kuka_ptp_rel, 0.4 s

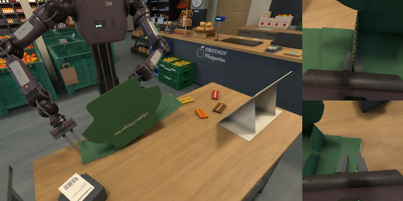R joints -3 62 -39 88 -15 -3 -111, 447 -333 850, 55 31 -78, 22 -95 -22, 20. L joints 33 17 -64 79 -62 -79 -67, 470 81 885, 35 29 -89, -4 -95 -32, 2. Torso joints 906. Base. Camera 1124 -273 1427, -75 40 -53, 50 86 -5

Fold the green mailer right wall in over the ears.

R: PTP_REL {A1 5.46, A2 -0.34, A3 1.10, A4 -1.07, A5 -14.17, A6 -9.65, A7 11.55}
L: PTP_REL {A1 4.05, A2 9.97, A3 -14.69, A4 -0.56, A5 23.39, A6 24.99, A7 -6.15}
L: GRIP(0.0)
